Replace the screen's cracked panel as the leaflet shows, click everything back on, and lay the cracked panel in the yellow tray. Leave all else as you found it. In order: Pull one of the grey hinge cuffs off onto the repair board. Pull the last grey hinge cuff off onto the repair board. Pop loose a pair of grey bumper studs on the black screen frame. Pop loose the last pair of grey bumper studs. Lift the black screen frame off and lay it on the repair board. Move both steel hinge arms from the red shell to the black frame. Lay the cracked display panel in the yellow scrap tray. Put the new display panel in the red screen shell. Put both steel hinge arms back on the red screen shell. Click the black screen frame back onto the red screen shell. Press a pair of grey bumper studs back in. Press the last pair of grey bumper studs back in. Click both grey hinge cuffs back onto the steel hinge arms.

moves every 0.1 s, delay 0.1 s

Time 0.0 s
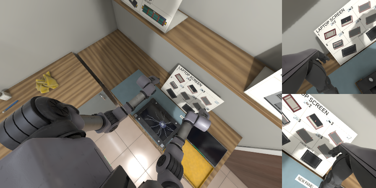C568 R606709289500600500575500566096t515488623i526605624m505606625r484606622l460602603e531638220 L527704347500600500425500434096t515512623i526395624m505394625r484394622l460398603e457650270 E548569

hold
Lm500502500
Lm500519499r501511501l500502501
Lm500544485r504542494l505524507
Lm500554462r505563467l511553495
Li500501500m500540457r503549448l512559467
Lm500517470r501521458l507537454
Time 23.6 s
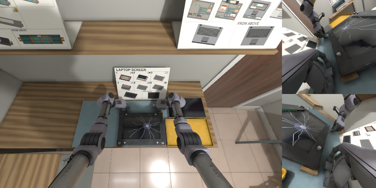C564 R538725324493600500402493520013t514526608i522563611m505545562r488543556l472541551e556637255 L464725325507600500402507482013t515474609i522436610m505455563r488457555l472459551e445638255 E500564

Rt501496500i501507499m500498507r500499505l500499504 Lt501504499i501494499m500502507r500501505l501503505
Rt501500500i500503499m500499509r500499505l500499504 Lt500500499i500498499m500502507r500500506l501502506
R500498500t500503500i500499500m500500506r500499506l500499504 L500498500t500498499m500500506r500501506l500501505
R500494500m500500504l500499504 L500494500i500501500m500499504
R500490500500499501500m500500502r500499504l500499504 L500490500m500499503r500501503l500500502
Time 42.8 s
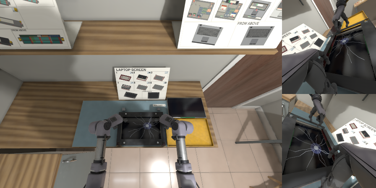C564 R539712291490600500423492564039t516510615i524583617m505544574r489540566l473538559e553653199 L463712291509600500423507437039t516491616i524417617m505456574r489460566l473463560e448653200 E500564

Rt504506499 B500508500
B500517500
Lt504492498 B500528500
B500538500
B500547500
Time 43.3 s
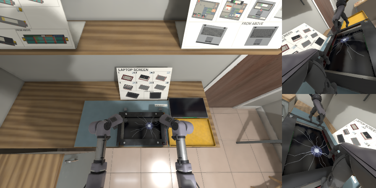C564 R540712291490600500423493564039t516510616i524583617m505544574r489540566l473538559e553653199 L463712291509600500423507437038t516490616i524417617m505456574r489460566l473463560e448653200 E500564

B500554500
B500561500
Rt504507498 B500565501
B500568501
B500571500
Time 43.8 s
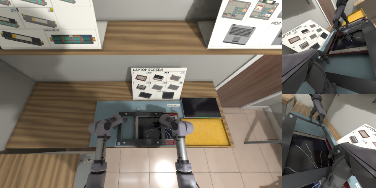C564 R539712291490600500424492564039t516510616i524583617m505544574r489540566l473538559e553653199 L463712291509600500423507437038t515490615i524417617m505456574r489460566l473463560e449653200 E500564

Lt505493499 B501572500
B501571500
L504500501 B500569500
B500565500
B500559501
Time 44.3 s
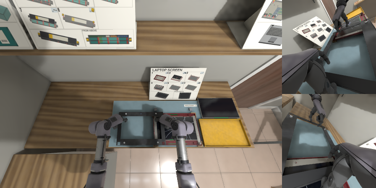C564 R539712291490600500424492564039t515510616i524583617m505544574r489540566l473538559e553653199 L463712291509600500423507437038t515490616i524417617m505456574r489460566l473463560e449653200 E500564

B500552501
B500545500
B500537500
B500527500
B500517500
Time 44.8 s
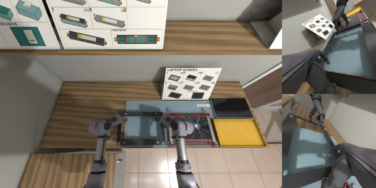C564 R539712291490600500424492564039t515510616i524583617m505544574r489540566l473538559e553653199 L463712291509600500423507437038t515490616i524417617m505456574r489460566l473463560e449653200 E500564

Rt505506499 Lt504493499
hold
hold
hold
Lt505493499
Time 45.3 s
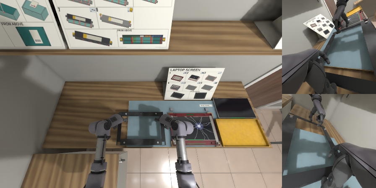C564 R539712291490600500424493564039t515510616i524583617m505544574r489540566l473538559e553653199 L463712291510600500423508437039t515490616i524417617m505456574r489460566l473463560e448653200 E500564

hold
hold
R497503501 L503503501
R497506501 L503506501
R497508502 L503507501
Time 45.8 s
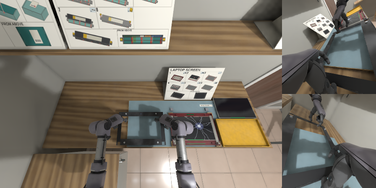C564 R539713291490600500424493564039t515510616i524583617m505544574r489540566l473538559e553653199 L463713291509600500423507437039t515490616i524417617m505456574r489460566l473463560e449653200 E500564

R497508502 L503507501
R497508501 L503508502
R497508501 L503508502t505493498
R497508501 L503508501
R496507502t505506498 L502507501
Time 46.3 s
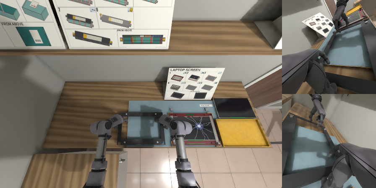C564 R539718291490600500424493564039t515510616i524583617m505544574r489540566l473538559e553653201 L463717292509600500423507437038t515490616i524417617m505456574r489460566l473463560e448653201 E500564

R496507501 L503507501
R496507501 L503508502
R497506501 L504507501
R497505501 L503505501
R497503501t505505499
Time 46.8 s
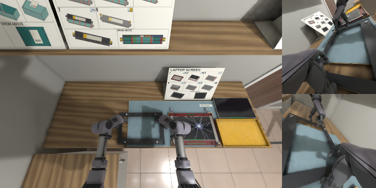C564 R539721292490600500424492564038t515510616i524583617m505544574r489540566l473538559e554653202 L463721292509600500423507437038t515490615i524417617m505456574r489460566l473463560e448653203 E500564

R496502500 L503501500
R496501500 L504501500
R497502500 L504502500t505494499
hold
R497501501 L503501501
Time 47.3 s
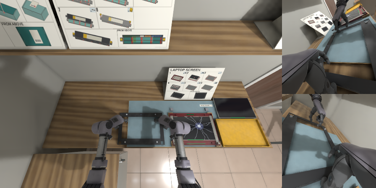C564 R539723292490600500424492564039t515510616i524583617m505544574r489540566l473538559e554653203 L463722292509600500423507437038t515490615i524417617m505456574r489460566l473463560e448653203 E500564

hold
R497500500
R501500500 L499499500
R505500500 L494499500
R509500500t503505499 L490500500t504494500
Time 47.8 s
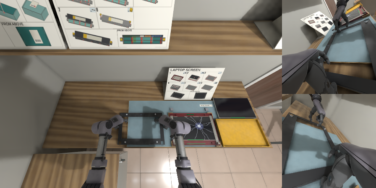C564 R540723292490599500424492564038t517511615i524583617m505544574r489540566l473538559e554653203 L462723292510600500423508437037t517489615i524417617m505456574r489460566l473463560e447653203 E500564

R511500500 L489500500t502497500
R508500500t498498500 L492500500500500500500t498502501
Rt496496501 Lt496505501
Rt496496501 Lt496505501
R500499500t498497501 L500499500
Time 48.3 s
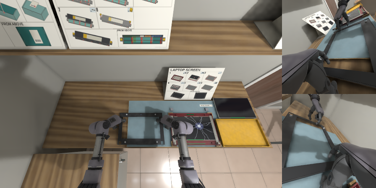C564 R543723292489599500424492565037t517512615i524583617m505544574r489540566l473538559e558653203 L459723292510599500423508436036t517488616i524417617m505456574r489460566l473463560e443653203 E500564

R500496500 L500496500t499502500
R500492500 L500492500
R500485500 L500485500
R500481500 L500481500
R500486500 L500487500
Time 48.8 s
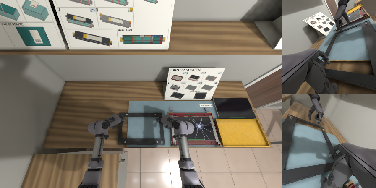C564 R543718292489599500424492565039t515510616i524583617m505544574r489540566l473538559e558653201 L459718292510599500423508436039t516490616i524417617m505456574r489460566l473463560e443653202 E500564

L500495500
hold
hold
R500494500t500502498i500498498 L500495500t500498498i500501498
R500489498500499500500t500505493i500495493 L500489498500501500500t500495493i500505493
